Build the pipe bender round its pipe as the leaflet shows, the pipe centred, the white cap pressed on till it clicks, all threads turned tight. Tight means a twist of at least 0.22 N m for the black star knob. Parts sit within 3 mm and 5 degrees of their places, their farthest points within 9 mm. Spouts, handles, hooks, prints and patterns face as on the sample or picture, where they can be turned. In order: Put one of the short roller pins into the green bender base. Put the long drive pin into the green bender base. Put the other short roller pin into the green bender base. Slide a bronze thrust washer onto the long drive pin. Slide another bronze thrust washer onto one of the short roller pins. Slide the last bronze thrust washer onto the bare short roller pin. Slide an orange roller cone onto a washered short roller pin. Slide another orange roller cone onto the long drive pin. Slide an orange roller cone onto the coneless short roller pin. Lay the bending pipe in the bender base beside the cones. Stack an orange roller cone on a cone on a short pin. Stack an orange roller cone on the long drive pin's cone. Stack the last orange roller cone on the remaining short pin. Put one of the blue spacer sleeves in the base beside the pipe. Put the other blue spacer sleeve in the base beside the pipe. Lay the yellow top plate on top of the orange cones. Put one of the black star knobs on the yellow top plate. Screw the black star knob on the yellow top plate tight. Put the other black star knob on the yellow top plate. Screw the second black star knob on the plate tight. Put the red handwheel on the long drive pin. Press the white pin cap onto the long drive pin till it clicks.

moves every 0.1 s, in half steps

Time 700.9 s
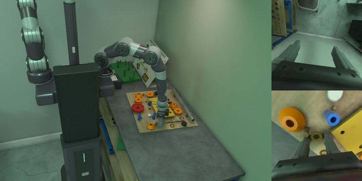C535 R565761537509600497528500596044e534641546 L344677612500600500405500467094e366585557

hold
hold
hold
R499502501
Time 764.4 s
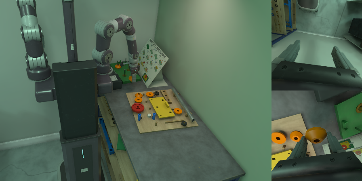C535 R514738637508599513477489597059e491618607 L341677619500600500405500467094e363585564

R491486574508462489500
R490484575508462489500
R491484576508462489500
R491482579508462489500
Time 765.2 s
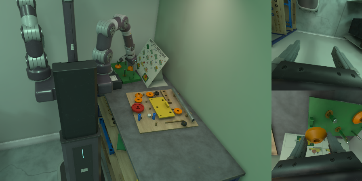C535 R510732668513595528431489572059e485621617 L341677619500600500405500467094e363585564

R486482590509464486500
R486484593510464484500
R483484593510464484500
R483486596510464484500
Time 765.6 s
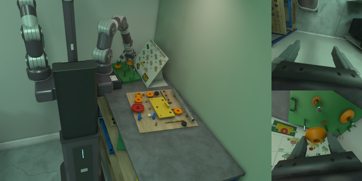C535 R507729690515591538413494549059e482624624 L341677619500600500405500467094e363585564

R482488595509464486500
R484496581508470489500
R487504558508478492500
R493506533506488494500
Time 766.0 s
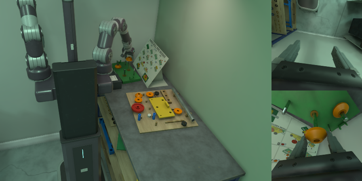C535 R504729705514588545405500531059e481630631 L341677619500600500405500467094e363585564

hold
hold
R499496496
hold
hold
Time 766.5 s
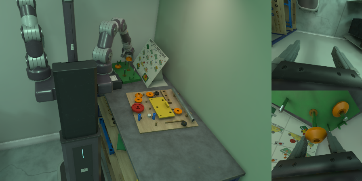C535 R504729706514588545405500531059e480631632 L341677619500600500405500467094e363585564

R503504497503500500500e501512496 Le499500501
R506512497
R506514497503500500500
R500514497
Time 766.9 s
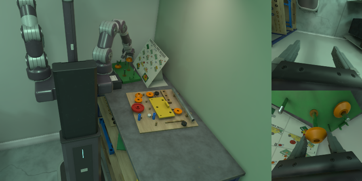C535 R505731706514587546405499530059e481633631 L341677619500600500405500467094e363585564

R497518497
R497526497
R500538497
R500548497
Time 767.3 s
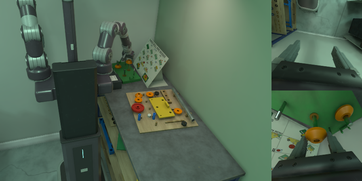C535 R505737706514587546405499530059e481638633 L341677619500600500405500467094e363585564

R500554497
R497556497
R497554497
R499550496
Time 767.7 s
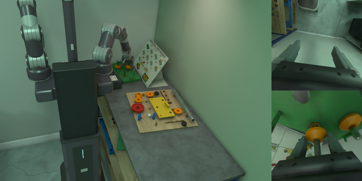C535 R505749706514587546405499530059e482647636 L341677619500600500405500467094e363585564

R499536496
R499520496
R499506499
hold
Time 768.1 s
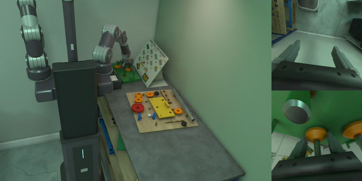C535 R505755706514587547405499530059e482652636 L341677619500600500405500467094e363585564

hold
R499498496500500500510
R499498496500500500508
R500494497
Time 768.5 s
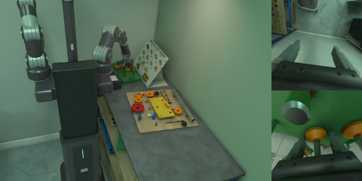C535 R504755706514587547405499530069e482652636 L341677619500600500405500467094e363585564

R500470497
R500440497
R499408499
R500392497500500500503
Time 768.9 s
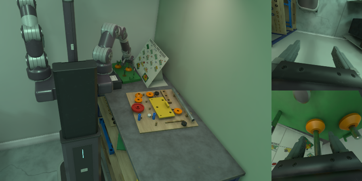C535 R504745706514587547405499530067e482643635 L341677619500600500405500467094e363585564

R506404483497502500500
R514432463494504500500
R526468432489508503500
R535496402484512504500
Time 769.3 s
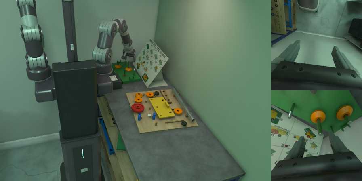C535 R507730699515589543406500533070e482630629 L340677619500600500405500467094e363585564

R540514387483514506500
R540520381483516506500
R537522381482518507500
R535524380482520507500
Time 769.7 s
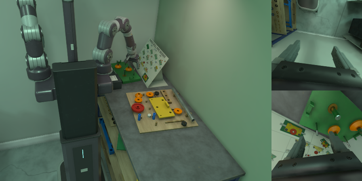C535 R515734676515594531410500543070e487625621 L341677619500600500405500467094e363585564

R534524381483520508500
R531526381483520508500
R528526381484522510500
R526528378484524510500e533504462
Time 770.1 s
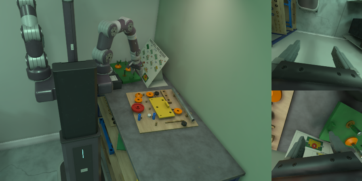C535 R521739656513597520416501554070e493624614 L341677619500600500405500467094e363585564

R524528377484526510500e534508460
R521530380484528513500e537510460
R517532381486530514500e541514462
R514536384486530514500e542522460 Le500498500
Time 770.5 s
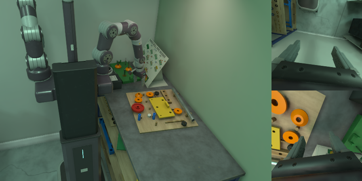C535 R526745632507599508427500569070e501626606 L341677619500600500405500467094e363585564

R509538404489524511500e540526469
R506536429492518508500e530528476 Le500498500
R503524460494512506500
hold
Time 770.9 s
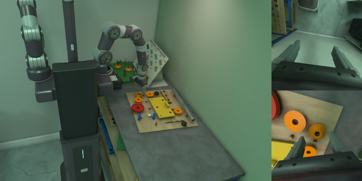C535 R529753614500600501440499580070e507632600 L341677619500600500405500467094e363585564

hold
hold
hold
R494500500
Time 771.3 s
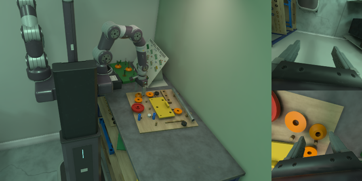C535 R529754614500600500440499580070e508632600 L341677619500600500405500467094e363585564

R492504500500498497500
R493510501
R494518500
R497530500
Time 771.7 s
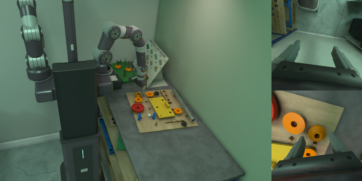C535 R528755614501600500440500580070e507634601 L341677619500600500405500467094e363585564

R499536499
R499530499
R499518499
R499508499
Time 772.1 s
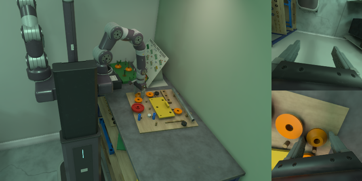C535 R528762614501600500440500580070e509639603 L341677619500600500405500467094e363585564

hold
hold
R499498499500500500460
R499498499500500500460
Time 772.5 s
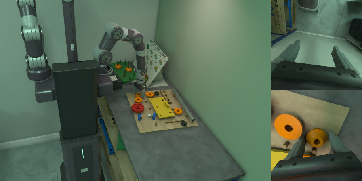C535 R528763614501600500440500580070e509640603 L341677619500600500405500467094e363585564

R499498499500500500460
R499498499500500500490
R499498499500500500490
R499498499500500500490
R499494499
R499472499
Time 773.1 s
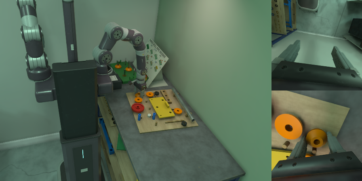C535 R527762614500600500440500580059e509639603 L341677619500600500405500467094e363585564

R497450503
R486440525500492500500
R472442551500480500500
R462448575500472500500
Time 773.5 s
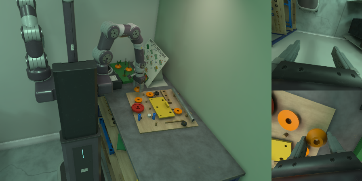C535 R525752619501600500435501576059e504630604 L341677619500600500406500467094e363585564

R455456590500468500500
R450462600499466501500
R449468602500468503500
R448470603501470501500
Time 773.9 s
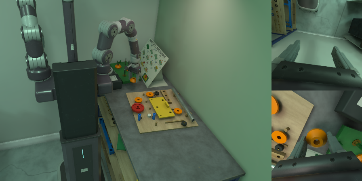C535 R514743641501600499418502557059e494625614 L341677619500600500405500467094e363585564

R446472602501470501500
R448474603501472501500
R448476603501474501500
R448482603501476501500
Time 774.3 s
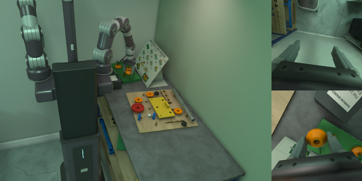C535 R503738663501600499408502540059e486625624 L341677619500600500405500467094e363585564

R449488602501480501500
R457500585501484501500
R469508562501488501500
R482508533
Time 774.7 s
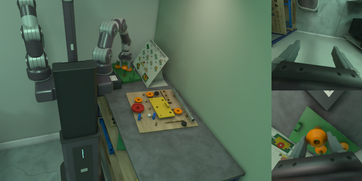C535 R495738679501600499405501530059e481631633 L341677619500600500405500467094e363585564

hold
hold
hold
R503506497503500500500
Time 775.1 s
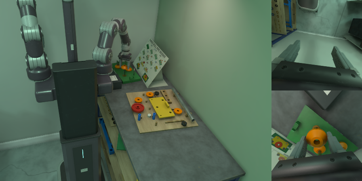C535 R495739679500600500405501530059e480632634 L341677619500600500405500467094e363585564

R504514496504500501500
R504518496
R501514496
R500516497501500499500
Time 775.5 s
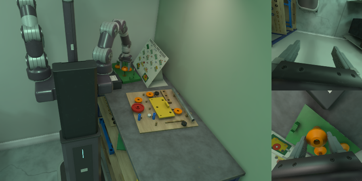C535 R496742679500600501405499530059e482634634 L341677619500600500405500467094e363585564

R499518499
R497532497
R497546497
R499552499
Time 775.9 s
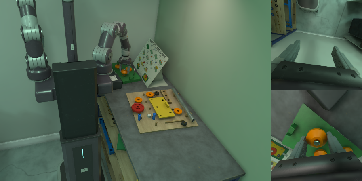C535 R495749679500600501405500530059e482639636 L341677619500600500405500467094e363585564

R500548497
R500534497
R500518497
hold
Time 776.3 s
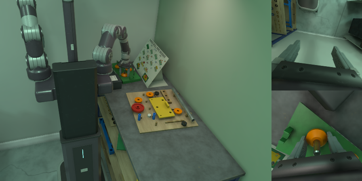C535 R496757679500600502405500530059e483645638 L341677619500600500405500467094e363585564

hold
hold
hold
R499498499500500500510
R499498499500500500508
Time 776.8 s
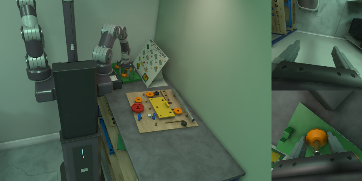C535 R495757679500600501405500530068e483645638 L341677619500600500405500467094e363585564

hold
R500498497
R500482497
R500454497
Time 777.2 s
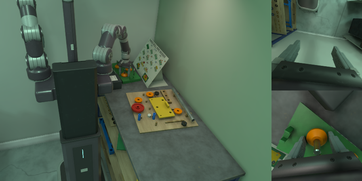C535 R496755679500600502405500530067e483645637 L341677619500600500405500467094e363585564

R500428497
R503412494500502500500e494438475
R513420487500510500472e499446470
R527450473501520501500
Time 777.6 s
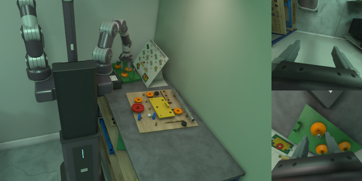C535 R497739678501600502406500534040e482633632 L340677619500600500405500467094e363585564

R541476462503530500500
R551488458503536500500
R554492455503538500500
R554496455504540499500
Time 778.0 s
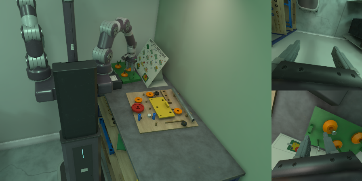C535 R508737669501600505418498557039e487628627 L341677619500600500405500467094e363585564

R552498453503540497500
R552498453501538499500
R552500456504538499500
R552502453504540499500
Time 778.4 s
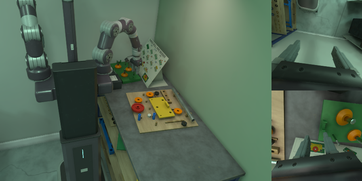C535 R519738660503600507437496578039e493627621 L341677619500600500405500467094e363585564

R552502453504540499500
R554502455503538497500
R555502453503538497500
R554502452504538499500
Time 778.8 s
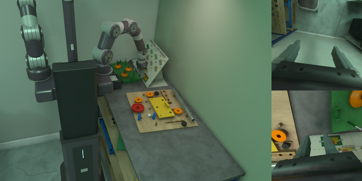C535 R530739652506599508458495591039e499627616 L341677619500600500405500467094e363585564

R554502452504540499500
R552502453503538497500
R554502452503538497500
R555502451504540499500
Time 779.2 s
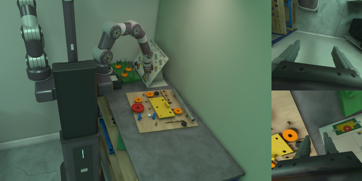C535 R543740641509599509489492599039e505628610 L341677619500600500405500467094e363585564

R555502451504538499500
R557502449503538497500
R557502449503538497500
R557502449503538497500
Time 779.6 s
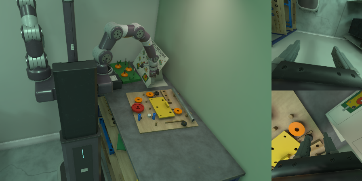C535 R553740633512599509513489599039e511629604 L341677619500600500405500467094e363585564

R557502449506540497500
R558502448506540497500
R558502445506538497500
R558502445503538497500
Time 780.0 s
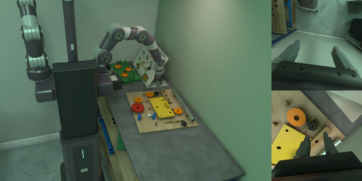C535 R567741620516598509543485589039e517632598 L341677619500600500405500467094e363585564

R559502446504538496500
R561502445506538497500
R561502442506538497500
R561504442506538497500
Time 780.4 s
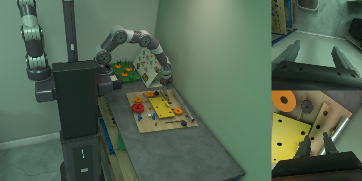C535 R581742609519598508565481573039e523636592 L341677619500600500405500467094e363585564

R565504441507540496500
R565504441507538496500
R565506438507538496500
R567508439507538496500
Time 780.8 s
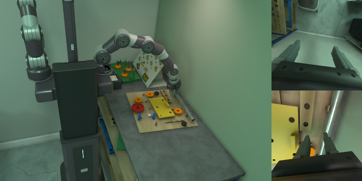C535 R595744596523597508583476551039e529642585 L341677619500600500405500467094e363585564

R568510438507538496500
R568514438507538496500
R562520444507534496500
R550524456507526496500
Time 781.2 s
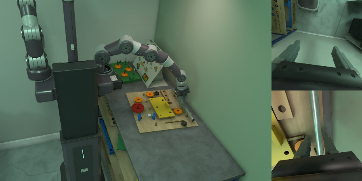C535 R609748584527596507592472527039e535653578 L341677619500600500405500467094e363585564

R530520473504514496500
R511508489
R501500499500502497500
hold
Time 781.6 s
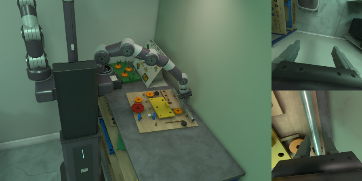C535 R612750582529596507593471522039e536658575 L341677619500600500405500467094e363585564

hold
R499508507
R500520511500500497500
R499530510
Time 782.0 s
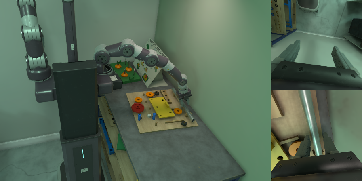C535 R612753583530595507593470522039e536660576 L341677619500600500405500467094e363585564

R497530503501500499500
R497522500
R499510499
R497504500
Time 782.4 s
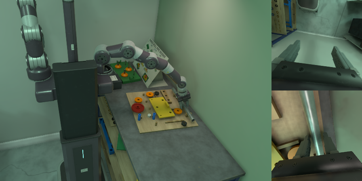C535 R612757584530595507593469522039e536665576 L341677619500600500405500467094e363585564

hold
R497498500
R497498500500500500461
hold
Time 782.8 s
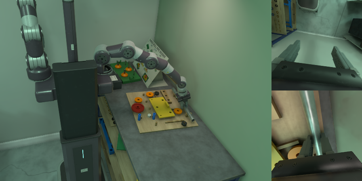C535 R612757584530595507593469522026e536665576 L341677619500600500405500467094e363585564

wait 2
R497494500
R497472500
R499444499e494460500 Le499500499
R500410500
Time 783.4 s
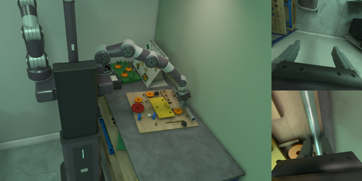C535 R612753584530595507593470522027e536661576 L341677619500600500405500467094e363585564

R494394500
R482396501
R462416504501504501500
R432444511501508504500
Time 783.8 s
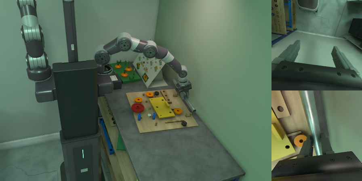C535 R609736584530595507593469522027e532644577 L341677619500600500406500467094e363585564

R407458517501510507500
R388470518501510507500
R383476521501510507500
R380484524501508507500
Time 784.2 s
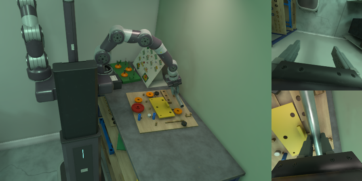C535 R587730587527596504595473514027e521628579 L341677619500600500405500467094e363585564

R381488528503506508500
R384494531503504508500
R385496535501502507500
R388498541501500507500
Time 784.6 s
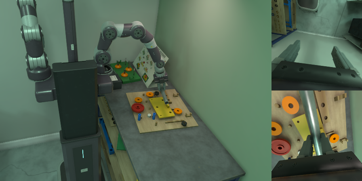C535 R563729593522597504597477511027e509618583 L341677619500600500405500467094e363585564

R388498547503496506500
R390498554504492507500
R392498559503488508500e450484530
R398500568500486508500e455490534
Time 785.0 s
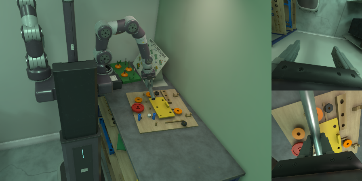C535 R544730602519598506597481514027e499613588 L341677619500600500405500467094e363585564

R404500573501482507500e458494537
R408498581501478507500e462494541
R414498583503476508500e466498542
R421500590501476507500e472502548
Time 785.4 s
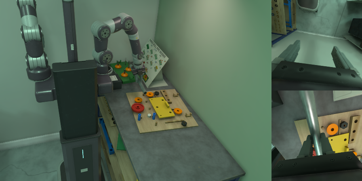C535 R523731619512599507595486529027e491613596 L341677619500600500405500467094e363585564

R426500596501478507500e474506554
R436498600500480508500e477510557
R440498605500482508500e480516557
R450498609500486508500e482524558 Le501502499
